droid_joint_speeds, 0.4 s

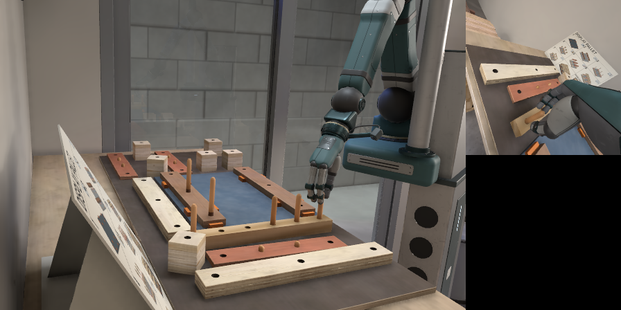R joints -88 17 133 -7 0, 59 457 99, 0 0 -100, 3 100 0, 26, tips 15 26 124, 24 68 126, 7 68 125. Torso joints 600. Base. Camera -357 1334 414, 60 -77 -24, -78 -62 5

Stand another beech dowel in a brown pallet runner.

[0.00, 0.00, 0.00, 0.00, 0.00, 0.88, 0.000, 0.019, 0.000, 0.000, -0.022, 0.000, 0.000, -0.021, 0.001, 0.000, 0.000, 0.000, 0.000]
